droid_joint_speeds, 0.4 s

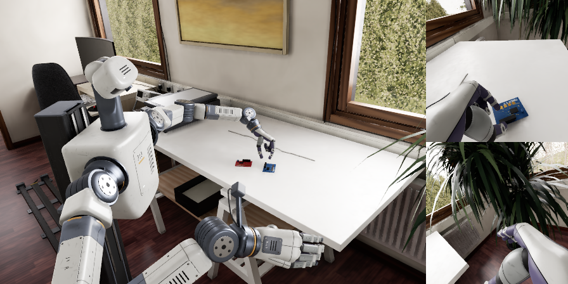R joints 28 68 -17 120 -114 46 -102, 565 -256 995, 31 76 -57, 94 -35 5, 96, tips 15 -12 123, 21 106 124, 4 106 125, -13 107 122, -28 104 102. L joints 36 78 -46 67 129 -57 -32, 516 534 789, -7 -46 -88, -99 15 0, 13, tips 15 -27 124, 15 -67 126, 6 -44 74, -10 -40 66, -22 -39 59. Torso joints 588. Base. Camera 493 -858 1526, -15 89 -42, 99 13 -7

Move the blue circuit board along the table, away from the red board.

[0.00, 0.00, 0.00, 0.00, 0.00, 0.00, 0.00, 0.00, 0.000, 0.000, 0.000, 0.000, 0.000, 0.000, 0.000, 0.000, 0.000, 0.000, 0.000, 0.000, 0.000, 0.000, 0.000, -0.04, 0.00, -0.01, 0.06, 0.01, 0.07, 0.02, 0.86, 0.000, 0.000, 0.000, 0.000, 0.000, 0.000, 0.000, 0.000, 0.000, 0.000, 0.000, 0.000, 0.000, 0.000, 0.000, 0.000, 0.000, 0.000, 0.000]
